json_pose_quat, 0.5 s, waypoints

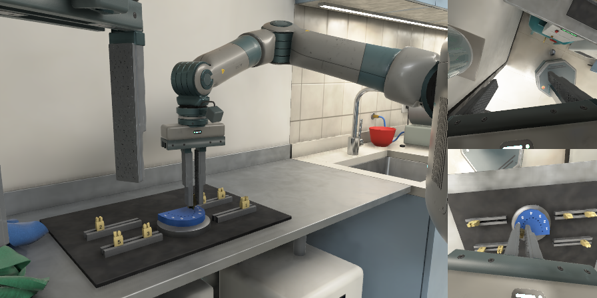R 575 -67 68, 0 0 -100, 68 73 0, 12. L 430 436 253, 0 0 -100, 0 -100 0, 128. Base. Camera 233 643 336, 35 -92 -19, -93 -36 0
{"right": {"position": [0.575, -0.067, 0.068], "rotation": [0.002, 0.366, 0.931, 0.000], "gripper": 0.012}, "left": {"position": [0.430, 0.436, 0.253], "rotation": [0.001, 1.000, 0.000, 0.000], "gripper": 0.128}, "base": [0.000, 0.000, 0.000]}

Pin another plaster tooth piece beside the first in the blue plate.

{"right": {"position": [0.574, -0.067, 0.059], "rotation": [0.002, 0.367, 0.930, 0.001], "gripper": 0.007}, "left": {"rotation": [0.000, 1.000, 0.000, 0.000]}}
